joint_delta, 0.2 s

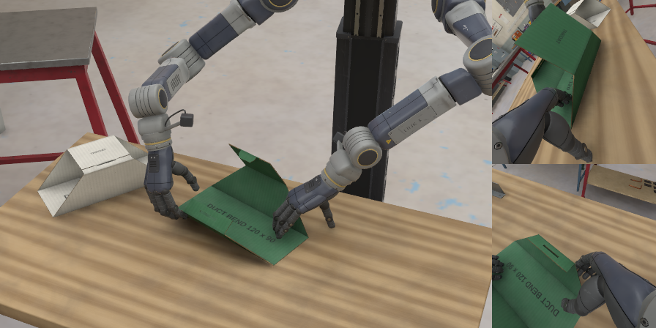R joints 65 54 -69 77 64 -80 24, 504 -315 70, -30 45 -84, 90 -16 -40, 57, tips 15 12 125, 21 85 125, 4 82 125, -13 82 122, -28 85 109. L joints 11 85 -125 78 100 -18 -10, 468 -59 16, 0 0 -100, -32 95 0, 96, tips 15 12 123, 22 -106 124, 4 -106 125, -13 -107 122, -28 -104 102. Torso joints 593. Base. Camera 1753 166 1071, -80 -22 -56, -25 97 -2

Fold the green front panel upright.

R560463485573483509500497t500500500i500492500m500500500r500500500l501500500 L484494496478510471498500t500500500i500500500m498502502r500500500l500500500 B500500500
